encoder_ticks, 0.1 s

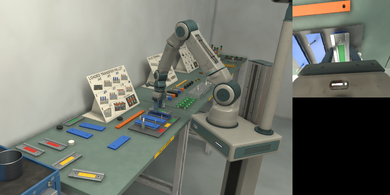R joints 57 39 -14 116 19 28 -35, 223 -424 62, 0 -1 -100, -77 -64 1, 52. Torso joints 603. Base. Camera 944 1000 691, -38 -86 -33, -92 39 7
2698,2486,1884,3364,2264,2362,1649,52,603,0,0,2048

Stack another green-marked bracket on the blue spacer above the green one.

2700,2494,1888,3362,2267,2356,1648,41,603,0,0,2048
